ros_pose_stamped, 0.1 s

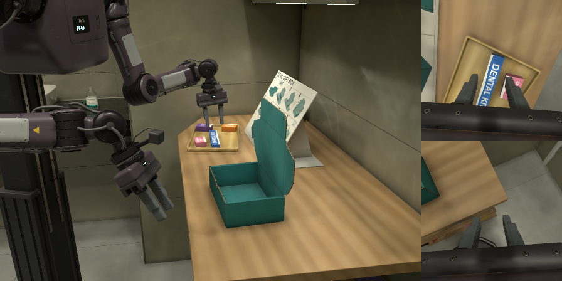R 372 -204 138, 51 -1 -86, 0 -100 1, 36. L 328 514 107, 10 -1 -100, -88 -47 -8, 46. Base. Camera 641 -886 556, -22 91 -34, 98 22 -3
right_pose: {position: {x: 0.3721, y: -0.2038, z: 0.1382}, orientation: {x: 0.964, y: 0.000, z: 0.266, w: 0.007}}
right_gripper: {position: 0.0361}
left_pose: {position: {x: 0.3277, y: 0.5143, z: 0.1068}, orientation: {x: -0.856, y: 0.515, z: -0.045, w: 0.020}}
left_gripper: {position: 0.0456}
base: {forward: 0.0000, left: 0.0000, turn_left: 0.000}

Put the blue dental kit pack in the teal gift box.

right_pose: {position: {x: 0.3722, y: -0.2028, z: 0.1383}, orientation: {x: 0.964, y: 0.000, z: 0.266, w: 0.007}}
left_pose: {position: {x: 0.3157, y: 0.5563, z: 0.0989}, orientation: {x: -0.819, y: 0.574, z: -0.013, w: 0.010}}
base: {forward: 0.0001, left: -0.0003, turn_left: 0.000}
